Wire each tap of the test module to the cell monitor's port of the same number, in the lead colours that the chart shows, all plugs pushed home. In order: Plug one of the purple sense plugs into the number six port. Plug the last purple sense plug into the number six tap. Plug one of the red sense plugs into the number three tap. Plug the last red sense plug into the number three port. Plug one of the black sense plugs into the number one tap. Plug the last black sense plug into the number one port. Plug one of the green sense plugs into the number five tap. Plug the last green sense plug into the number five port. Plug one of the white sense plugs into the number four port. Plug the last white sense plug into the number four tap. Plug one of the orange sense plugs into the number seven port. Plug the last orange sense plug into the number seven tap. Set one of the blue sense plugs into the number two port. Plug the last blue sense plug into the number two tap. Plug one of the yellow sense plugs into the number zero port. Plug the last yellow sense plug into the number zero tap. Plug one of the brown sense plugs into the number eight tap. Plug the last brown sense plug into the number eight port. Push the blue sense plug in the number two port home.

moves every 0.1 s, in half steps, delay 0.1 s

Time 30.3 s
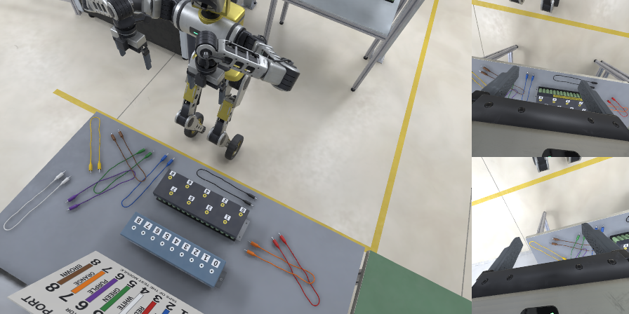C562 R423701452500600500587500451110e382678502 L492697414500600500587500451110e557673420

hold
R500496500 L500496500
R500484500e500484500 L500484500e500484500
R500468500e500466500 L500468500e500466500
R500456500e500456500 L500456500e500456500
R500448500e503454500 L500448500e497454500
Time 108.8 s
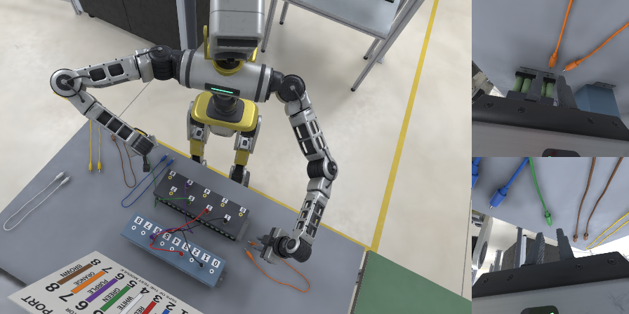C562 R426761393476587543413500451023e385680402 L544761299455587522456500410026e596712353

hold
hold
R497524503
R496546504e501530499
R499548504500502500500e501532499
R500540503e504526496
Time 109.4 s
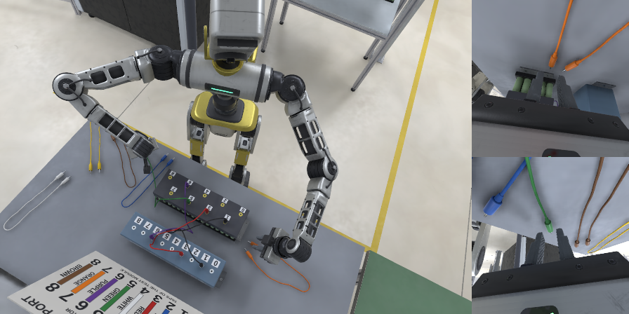C562 R426768394476587544412500452023e385683401 L544761299455587522456500410026e596712353

R500526500e503510494
R499512499e503506497
R500504500
hold
hold
R500502500500500500477
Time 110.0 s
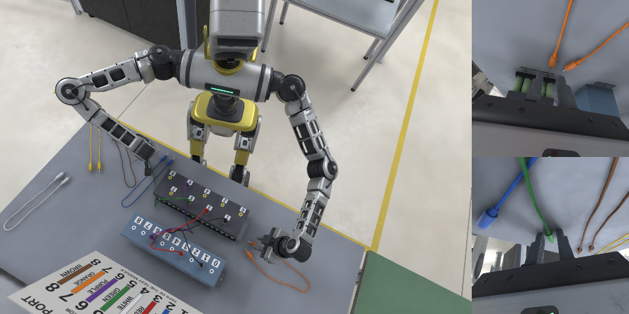C562 R426773394476587544412500452023e386687400 L544761299455587522456500410026e596712353

hold
hold
hold
hold
hold
R499474499
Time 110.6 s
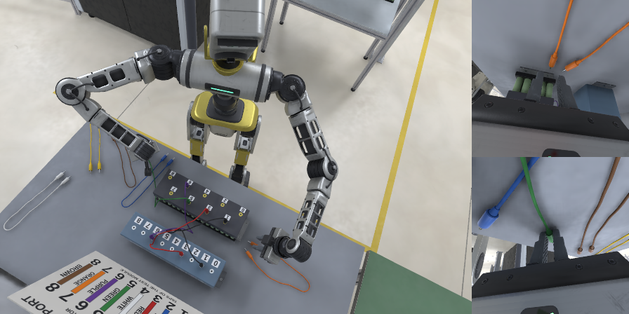C562 R426773394476587544412500452012e386687400 L544761299455587522456500410026e596712353

R494446492
R483428468496502502500
R470426438493504505500
R457438413488506508500
R452450398479508511500e504472493
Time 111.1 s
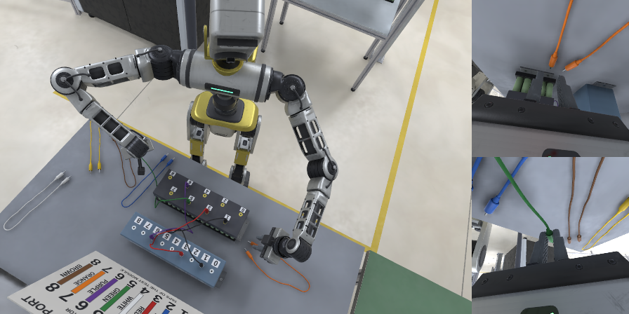C562 R422758386475588541412497453012e384681404 L544761299455587522456500410026e596712353

R452454392474508511500e506470487
R454448393472510513500e508472485
R465434401469512513500
R477418412465512512500
R492402428462514512500
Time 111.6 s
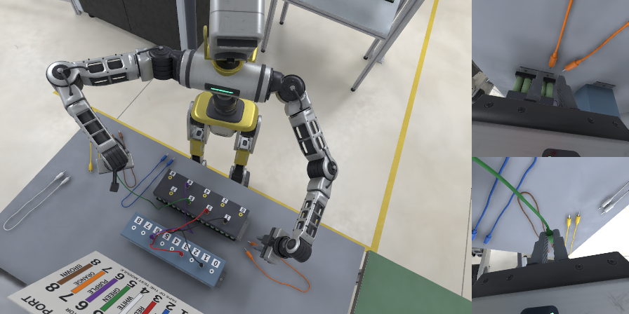C562 R410743358469592522409478465012e385673401 L544761299455587522456500410026e596712353

R504392445461514510500 L500500500
R516386458459514509500
R524384468459516506500e506458508
R530386470459516503500e510454504
R537388468458514502500
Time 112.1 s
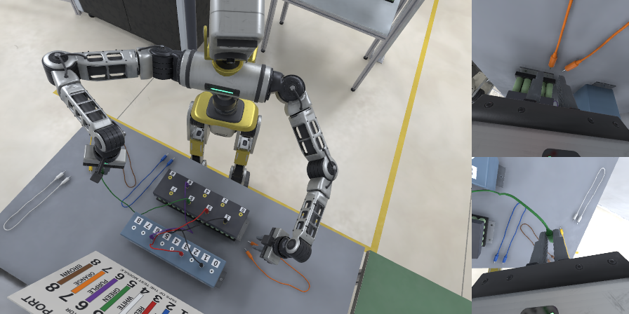C562 R413709342461591488408460494012e387660403 L544761299455587522456500410026e596712353

R543392461458514502500
R553400451457514499500
R565418437457514496500
R576436425456512495500
R584462417457510494500e555470442
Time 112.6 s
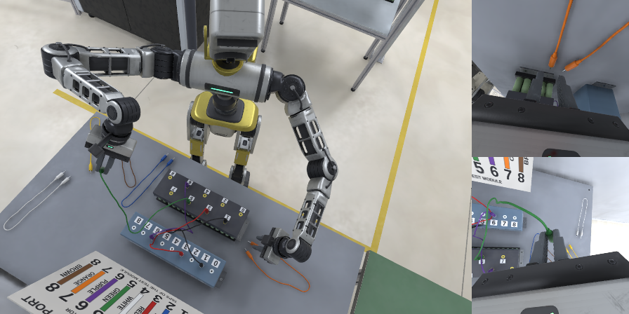C562 R427683328458580458409464523012e396650394 L544761299455587522456500410026e596712353

R585488412460508493500e561480439
R584514414461508492500
R581538417463506491500
R569564427466504490500
R557586441468504490500
